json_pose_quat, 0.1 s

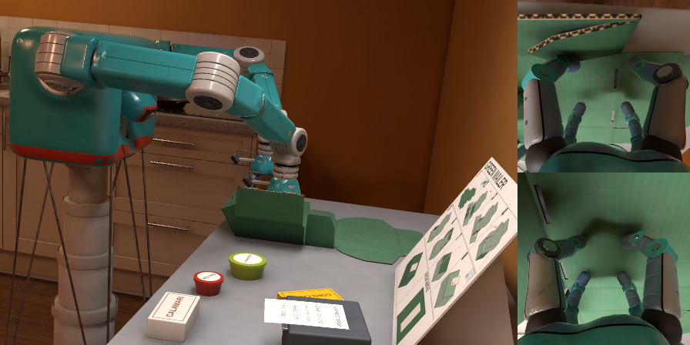R 509 -89 15, 0 0 -100, 75 67 1, 58, tips 0 -36 123, 36 0 123, 0 35 123, -35 0 123. L 455 74 34, 0 -2 -100, -67 75 -1, 77, tips 0 45 123, 44 0 123, 0 -45 124, -44 0 124. Base. Camera 548 -1447 433, -7 98 -21, 99 9 9
{"right": {"position": [0.509, -0.089, 0.015], "rotation": [0.001, 0.409, 0.913, 0.003], "gripper": 0.058, "thumb": [0.000, -0.036, 0.123], "index": [0.036, 0.000, 0.123], "middle": [0.000, 0.035, 0.123], "ring": [-0.035, 0.000, 0.123]}, "left": {"position": [0.455, 0.074, 0.034], "rotation": [0.005, 0.356, -0.934, 0.008], "gripper": 0.077, "thumb": [0.000, 0.045, 0.123], "index": [0.044, 0.000, 0.123], "middle": [0.000, -0.045, 0.124], "ring": [-0.044, 0.000, 0.124]}, "base": [0.000, 0.000, 0.000]}

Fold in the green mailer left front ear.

{"right": {"position": [0.509, -0.089, -0.001], "rotation": [-0.001, 0.408, 0.913, 0.005], "gripper": 0.057, "thumb": [0.000, -0.035, 0.124], "index": [0.035, 0.000, 0.124], "middle": [0.000, 0.037, 0.124], "ring": [-0.037, 0.000, 0.124]}, "left": {"position": [0.452, 0.073, 0.033], "rotation": [0.007, 0.357, -0.934, 0.008], "index": [0.046, 0.000, 0.124]}}
